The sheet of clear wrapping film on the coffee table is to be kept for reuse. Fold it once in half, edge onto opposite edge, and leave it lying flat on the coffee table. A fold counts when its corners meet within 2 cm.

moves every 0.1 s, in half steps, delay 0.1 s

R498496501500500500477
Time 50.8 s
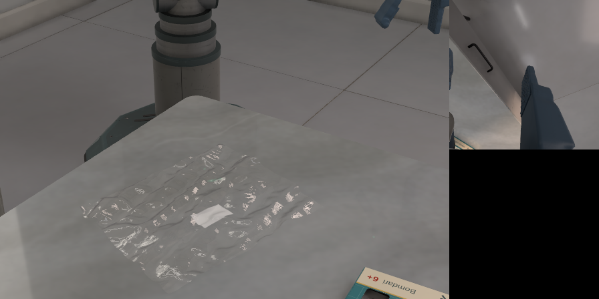C531 R594630569500600500598500520090e557481594

R485496491500504500500
R466492473499510498500
R441490450500518497500
R417486433500524497500
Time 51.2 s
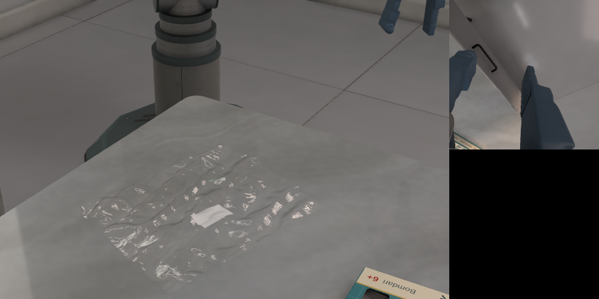C531 R588629564500600500599500512067e553479590

R406486422499528496500
R402486420500530497500
R402486420499530498500
R402488420499528498500
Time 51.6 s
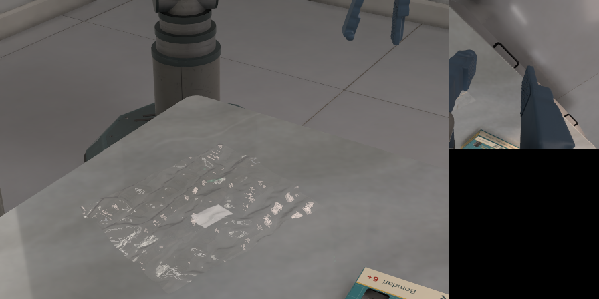C531 R567627546503600500600497491067e539476577

R402490420499528498500
R400490418499530498500
R402492420499530498500
R402494420498528497500
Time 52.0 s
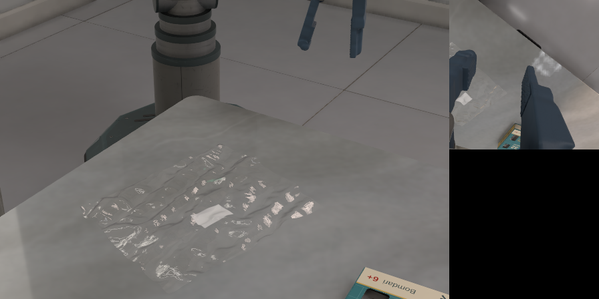C531 R546626529505600499595495469067e523475566

R402494420496528498500
R402496420497530500500
R403498418499530498500
R403498418499530498500
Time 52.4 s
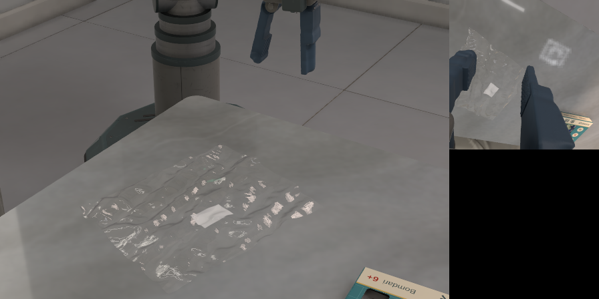C531 R525625511507600497586492450067e507478558

R402496420496530498500
R403498421496528498500
R408498425497526500500
R419496432497524500500
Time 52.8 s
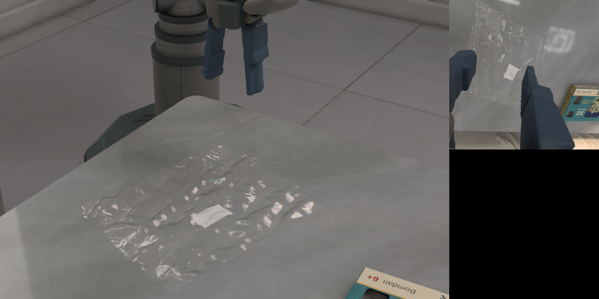C531 R505625494508600494573490433067e492483552

R431498445497522500500
R444498455497518500500
R465498472497510500500
R486496488498504501500
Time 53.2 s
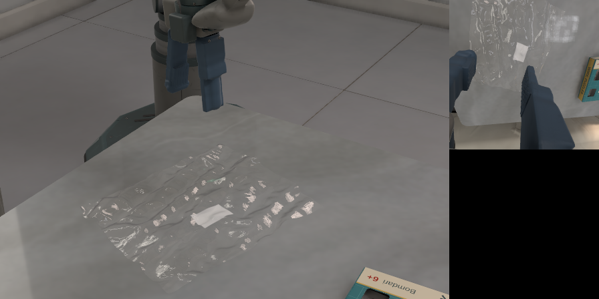C531 R493625483508599492564489424067e484487550

hold
R501496502498500501500
hold
hold
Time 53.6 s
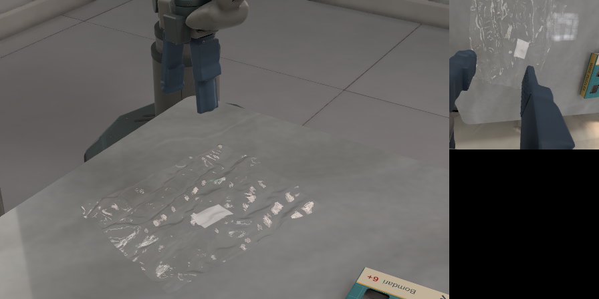C531 R492625483507599492564489424067e484487550

R501498502
hold
R502496503
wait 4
R501506502e500516497
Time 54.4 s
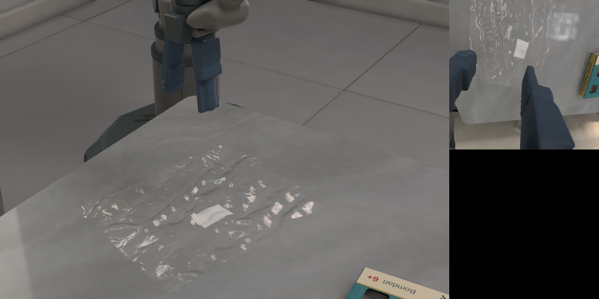C531 R493625483507599492564489424067e485487550

R501522502e500530497
R500538503e500544497
R500548503e499554496
R500546503e500554497
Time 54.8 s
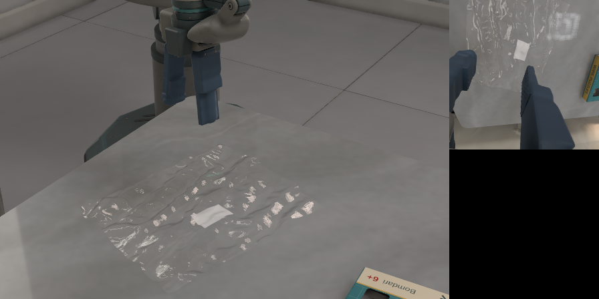C531 R493633483507599492564489424067e485495549

R500542500e500550497
R500534500e500544497
R501532502e500542497
R501530502e500540500
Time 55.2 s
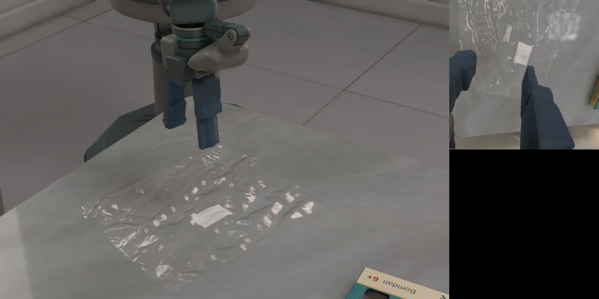C531 R493642483507599492564489424067e485503549

R501536502e500546500
R500538503e500548500
R500532503e500542500
R500514500e500526500
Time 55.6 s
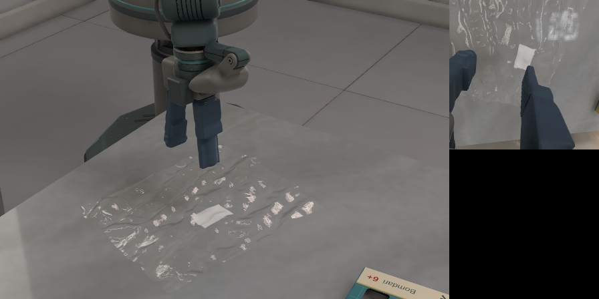C531 R493650483507599492564489424067e485512550

hold
hold
hold
R500500503
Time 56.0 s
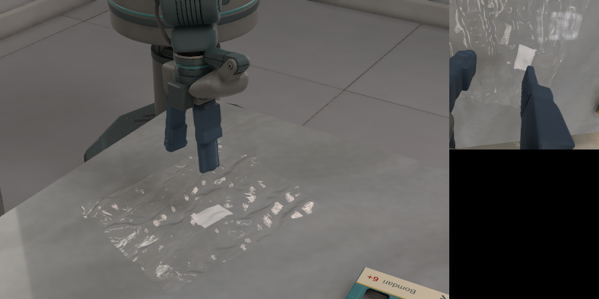C531 R493650483507599492564489424067e485512550

hold
R503526498
R511570491500502500500
R514588492
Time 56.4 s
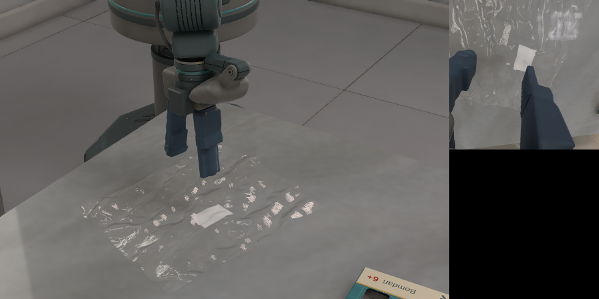C531 R493658482507599492563489423067e485519548

R508570497
R502544499
R500532500
R502524499
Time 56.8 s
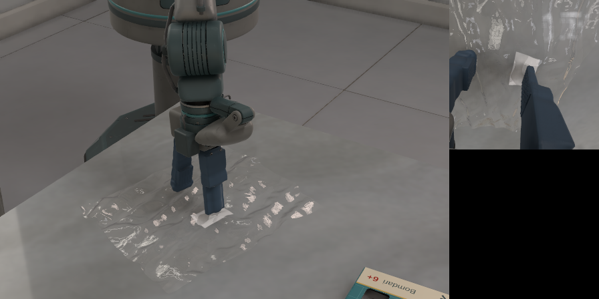C531 R494669482507599492563489423067e486528546

R501518502
R502512499
R501512502
hold
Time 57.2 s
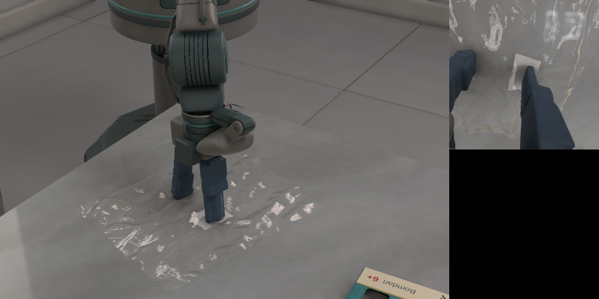C531 R495672481507599492563490423067e486532545

R500510503
R500508503
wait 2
R500502503500500500490
R501508504
hold
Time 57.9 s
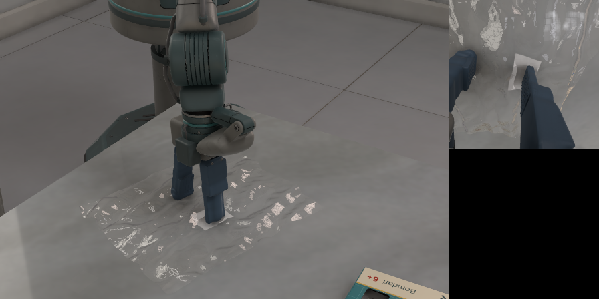C531 R495672481506600493563490423067e486532545

hold
hold
R501508502
hold
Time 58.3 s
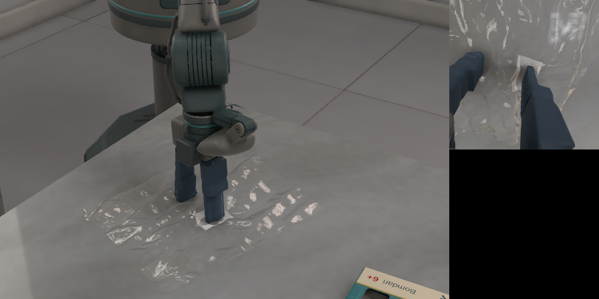C531 R494672481505600494563492423058e487533545

hold
R501508502496500498482
hold
hold
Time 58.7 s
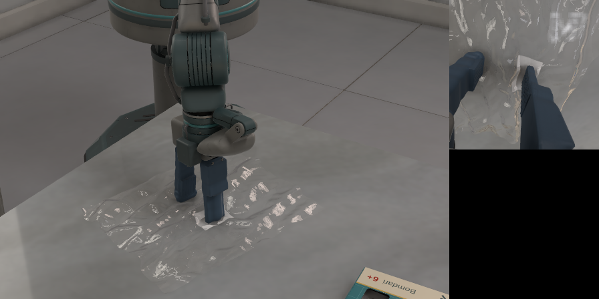C531 R494672481505600493563492423056e487533545

hold
hold
hold
hold
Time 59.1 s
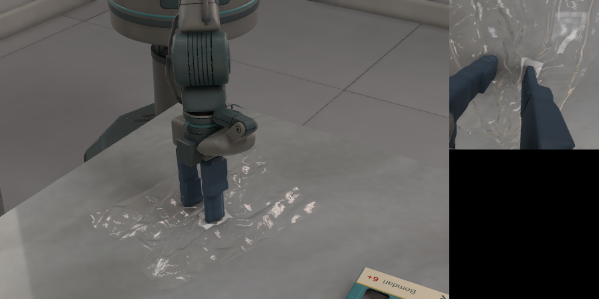C531 R494672481505600493563491423040e487533545

R501508502493502495493
hold
R500510503493500495500
hold
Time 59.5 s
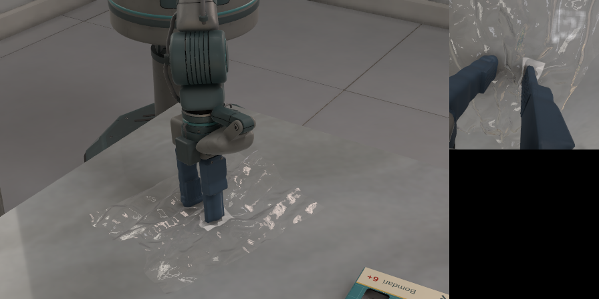C531 R494672481506599492563489423036e486532545

R502508503498500497500
hold
hold
hold
R502510503495500497496
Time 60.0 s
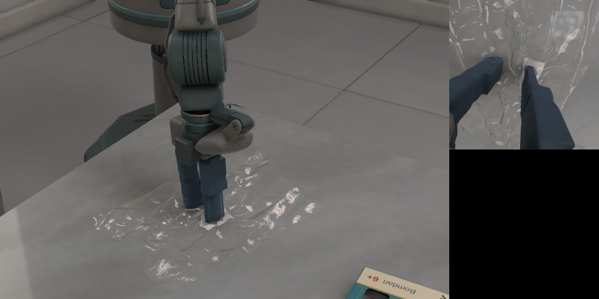C531 R494672481507599491563489423033e486532545

R502510503492500493500
hold
hold
hold
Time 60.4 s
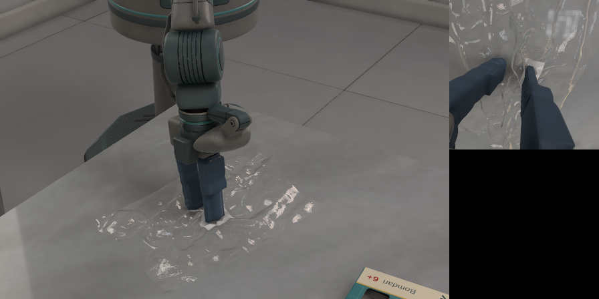C531 R494672481509599489563486423028e485531545

hold
hold
R502510503493500495497
R501510502491500492500
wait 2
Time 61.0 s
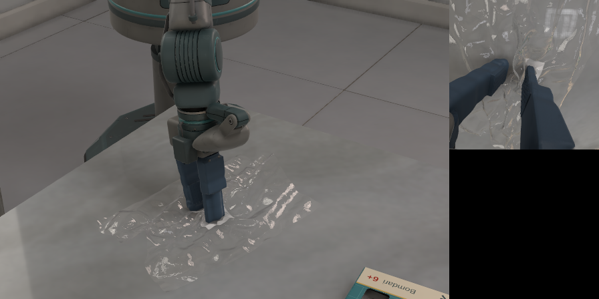C531 R494672481511598486562482424024e484530545

R501510502
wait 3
R502510503493500495497
R501510502491500492500
R501510502492500493500
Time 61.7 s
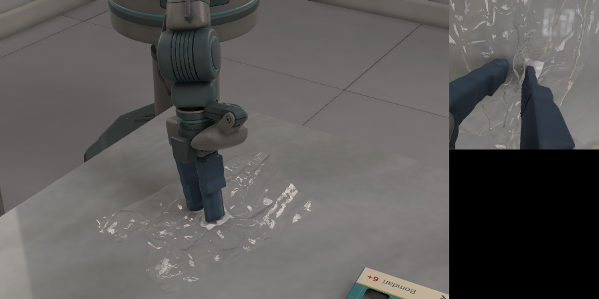C531 R495672481513598484562479424021e484529545

R500508503495500497500
hold
hold
R501510502
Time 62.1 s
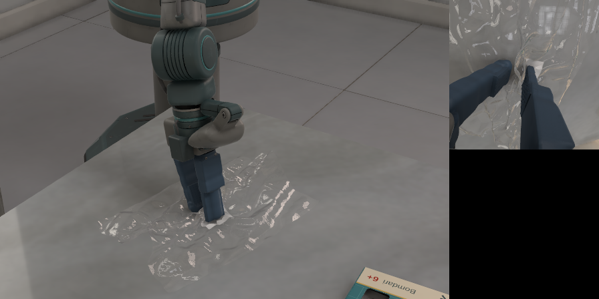C531 R495672481515597482561476425020e483529545

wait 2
R504510502494500492497
R501510502490500490500
R500510503491500495500
R500508500495500497500
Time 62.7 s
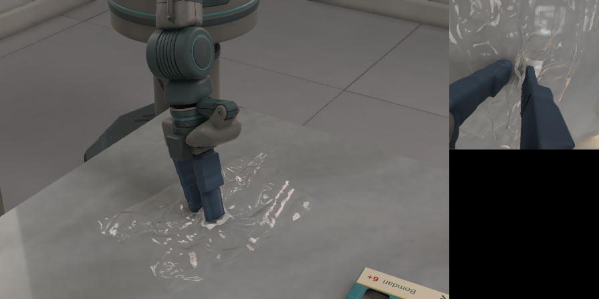C531 R494672481518596478560471426016e482528546

hold
hold
hold
hold
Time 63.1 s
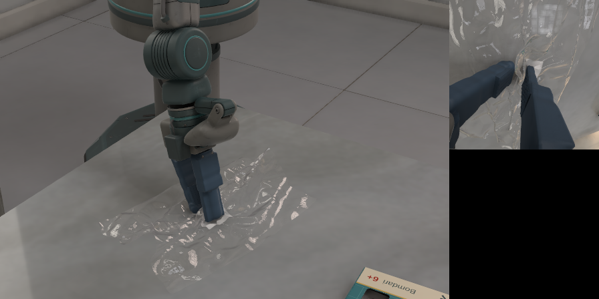C531 R494672481519595477560470426016e481528545

R501508502495500497500
R501508502493500495500
hold
hold
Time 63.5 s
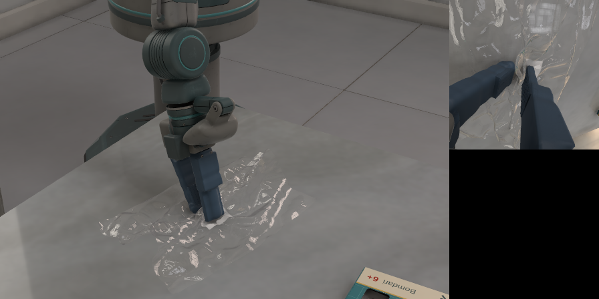C531 R494672481520595475560468427016e481528546

hold
R501510502499500498484
hold
hold
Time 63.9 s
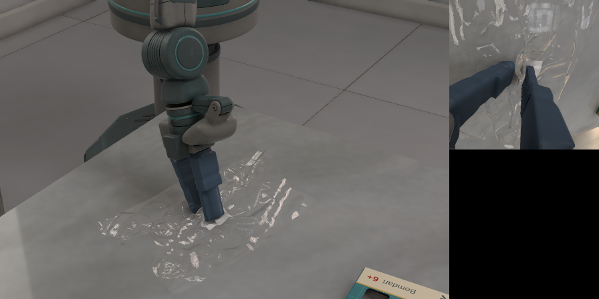C531 R494672481521595475560467427016e481528546

hold
hold
hold
hold
hold
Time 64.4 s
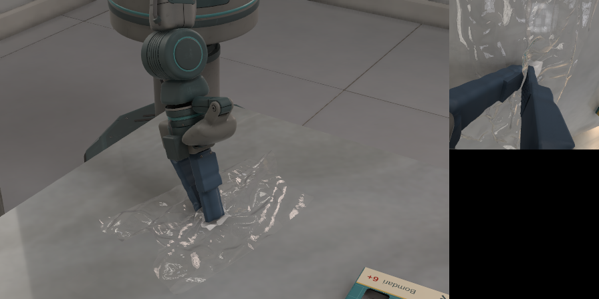C531 R495672481521594474560467427002e480528545

hold
hold
hold
R501504504501500502500
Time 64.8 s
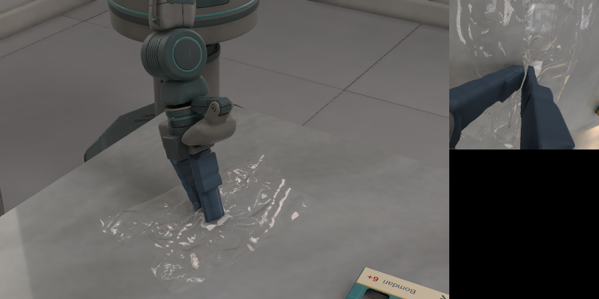C531 R495672481521594474560466427001e480528545

R501486504507498505500
R501464504513498510500
R501440502517496515500
R501430504520494520500
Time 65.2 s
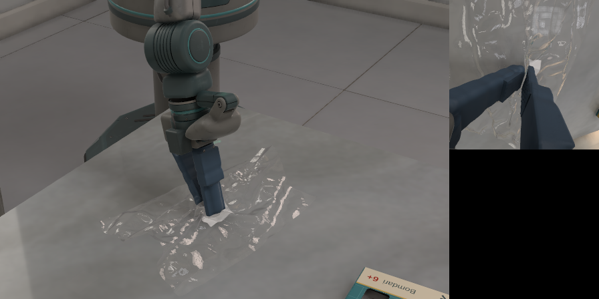C531 R495665481516597482563476426001e483523547

R500430503522486521500
R497432502523474523500
R496442501519462521500
R497458500512454516500
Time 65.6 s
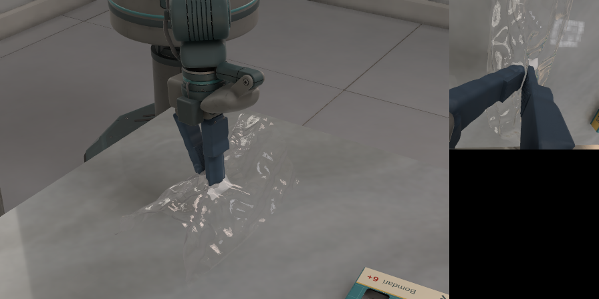C531 R495652481502600498577497437001e488518548

R497474500506448511500
R497482500502444506500
R497486500501444504500
R496488498501446504500
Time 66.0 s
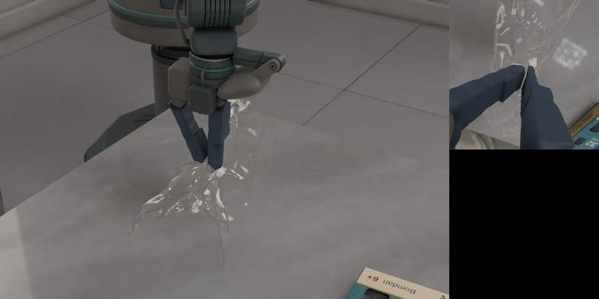C531 R494648481497600500596503472001e489516549

R496488498501446504500
R496490498501446504500
R496490498499444506500
R495490497498444507500
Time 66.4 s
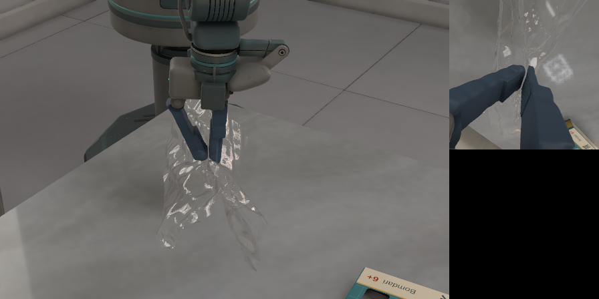C531 R493646480493600499599507513001e490515549

R493490495496448511500
R493490495494452518500
R492490496488458527500
R492492496481466538500
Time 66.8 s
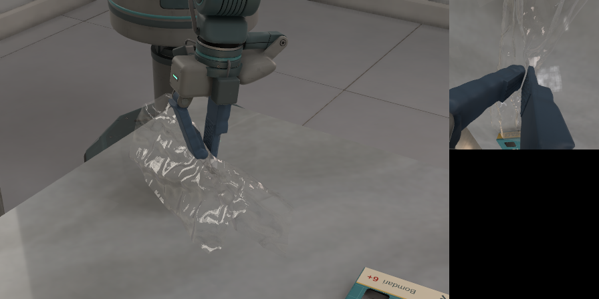C531 R491644479482598490586520547001e493512551

R492492496475476543500
R493494495470482543500
R493494495469486542500
R496496495470490539500
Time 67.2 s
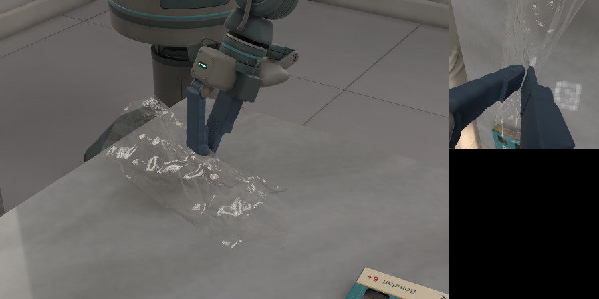C531 R489644478457584468567554552001e503511553

R496496495472494532500
R496496495477496526500
R496498498484498518500
R498496501492500509500
